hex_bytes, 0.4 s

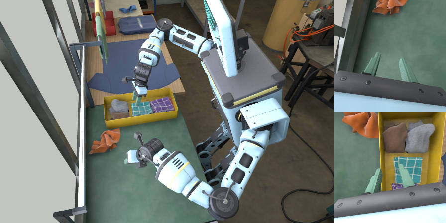R -165 917 893, -27 95 -12, -41 0 91, 41. L -144 913 505, -47 85 24, 87 40 29, 46. Base. Camera 1086, 1 75 66, 100 -2 0

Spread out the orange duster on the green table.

AC86BF9128429637659A498978C8E083A8828169B0800800800
